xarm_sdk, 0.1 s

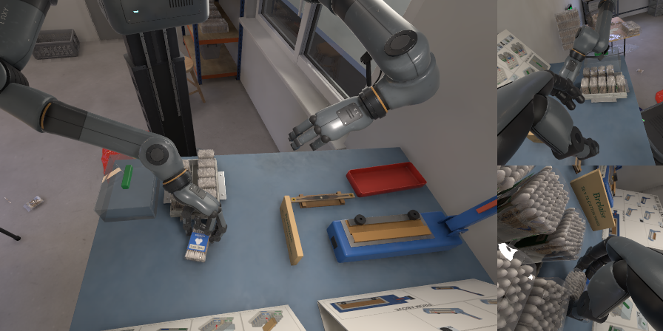R 630 -153 41, 41 -34 -85, 64 77 0, 43, tips 17 15 124, 26 75 125, 6 75 125, -13 40 61. L 618 139 230, -39 0 -92, 1 100 0, 61, tips 17 -8 124, 27 -86 125, 6 -86 125, -13 -40 66. Camera 869 -224 617, -49 39 -78, 53 84 8
right.set_servo_cartesian([630.5, -152.6, 41.4, 180.0, 32.0, 139.9])
right.set_gripper_position(382)
right.move_thumb(16.8, 15.4, 123.7)
right.move_index(26.1, 75.1, 124.9)
right.move_middle(5.6, 75.1, 124.8)
right.move_ring(-13.2, 40.4, 61.0)
left.set_servo_cartesian([617.9, 139.3, 230.1, -179.8, -23.0, 179.5])
left.set_gripper_position(544)
left.move_thumb(17.0, -8.1, 123.8)
left.move_index(27.1, -85.9, 124.8)
left.move_middle(5.6, -86.0, 124.6)
left.move_ring(-13.1, -40.0, 66.5)

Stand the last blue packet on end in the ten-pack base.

right.set_servo_cartesian([621.9, -138.1, 71.4, 179.4, 33.3, 141.6])
right.set_gripper_position(249)
right.move_thumb(17.9, 31.8, 121.5)
right.move_index(25.2, 67.2, 123.8)
right.move_middle(5.6, 66.1, 122.6)
right.move_ring(-13.2, 40.4, 58.9)
left.set_servo_cartesian([617.7, 139.3, 230.4, -179.8, -22.9, 179.5])
left.set_gripper_position(546)
left.move_thumb(17.0, -7.8, 123.8)
left.move_index(26.7, -86.1, 124.8)
left.move_middle(5.6, -86.2, 124.6)
left.move_ring(-13.3, -40.0, 65.7)
